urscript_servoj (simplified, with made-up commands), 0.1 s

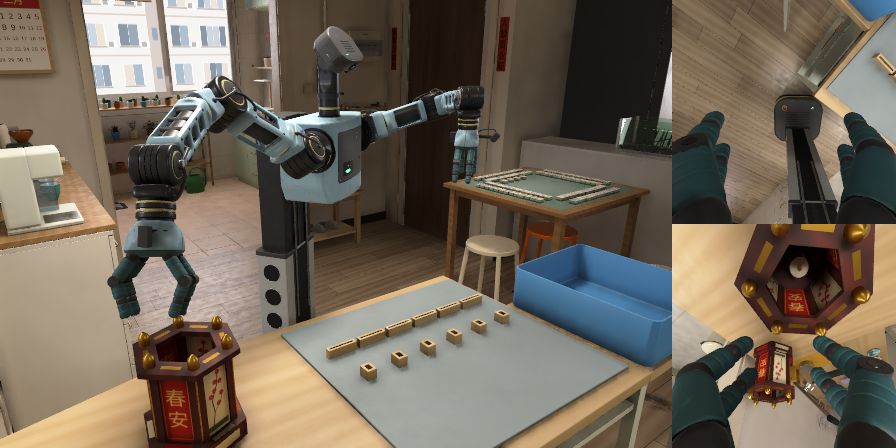R joints 31 133 -84 66 -36 50 86, 94 -825 263, 14 -36 -92, 93 37 -1, 57, tips 19 -37 131, 19 36 131, -19 36 131, -19 -36 131. L joints 108 41 -90 106 -73 98 -24, 429 131 291, 0 0 -100, 0 -100 0, 112, tips 19 66 131, 19 -66 131, -19 -66 131, -19 66 131. Torso joints 754. Base. Camera 606 -1351 620, -35 88 -32, 93 37 -1
right: servoj([0.5392, 2.3142, -1.4593, 1.1603, -0.6261, 0.8812, 1.4946])
right: rq_move(125)
right: set_thumb([0.019, -0.037, 0.131])
right: set_index([0.019, 0.036, 0.131])
right: set_middle([-0.019, 0.036, 0.131])
right: set_ring([-0.019, -0.036, 0.131])
left: servoj([1.8914, 0.7211, -1.5672, 1.8581, -1.2761, 1.7069, -0.4121])
left: rq_move(0)
left: set_thumb([0.019, 0.066, 0.131])
left: set_index([0.019, -0.066, 0.131])
left: set_middle([-0.019, -0.066, 0.131])
left: set_ring([-0.019, 0.066, 0.131])
set_torso([0.754])
set_base([0.000, 0.000, 0.0000])

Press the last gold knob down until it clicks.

right: servoj([0.5342, 2.5344, -1.4253, 1.4302, -0.6419, 0.8701, 1.5643])
right: rq_move(123)
right: set_thumb([0.018, -0.038, 0.131])
right: set_middle([-0.019, 0.037, 0.131])
right: set_ring([-0.019, -0.037, 0.131])
left: servoj([1.8905, 0.7196, -1.5677, 1.8582, -1.2772, 1.7054, -0.4110])
set_base([0.000, 0.000, 0.0002])
